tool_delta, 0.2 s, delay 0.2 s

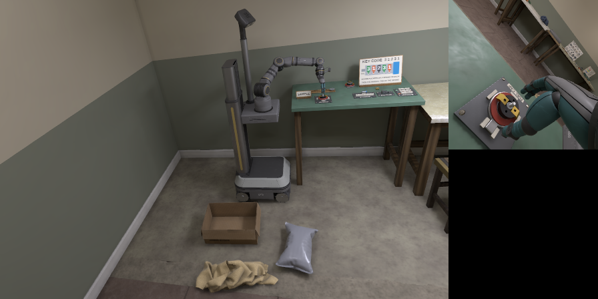R 632 875 2120, 0 100 0, -15 0 -99, 65, tips 13 1 105, 20 80 106, 5 77 105. Base. Camera 948, -8 52 85, 99 16 0

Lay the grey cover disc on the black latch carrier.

R521468498501500435487t500507500i500495500m500494500 B500500500
